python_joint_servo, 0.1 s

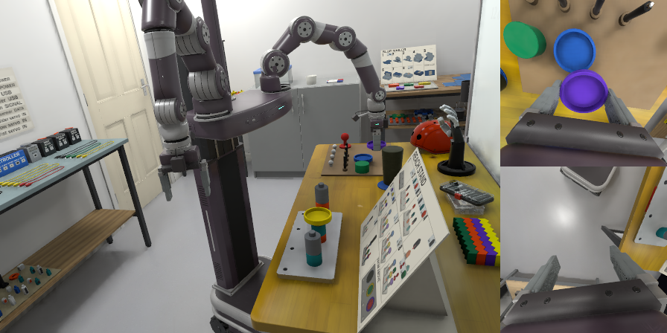R joints 66 28 11 132 -1 8 -13, 174 -444 982, 0 -1 -100, 78 62 -1, 94. L joints 42 47 50 60 -1 22 -21, 364 467 824, 1 2 -100, -34 94 1, 79. Torso joints 805. Base. Camera 850 -964 1364, -61 70 -37, 79 60 -13
right.servo_j([1.151, 0.492, 0.197, 2.305, -0.019, 0.139, -0.233])
right.gripper.move(0.094)
left.servo_j([0.738, 0.823, 0.869, 1.045, -0.017, 0.389, -0.371])
left.gripper.move(0.079)
torso.move(0.805)
base.move(0.000, 0.000, 0.000)

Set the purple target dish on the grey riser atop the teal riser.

right.servo_j([1.152, 0.493, 0.196, 2.304, -0.014, 0.140, -0.238])
left.servo_j([0.632, 0.708, 0.939, 1.160, -0.003, 0.328, -0.278])
left.gripper.move(0.069)
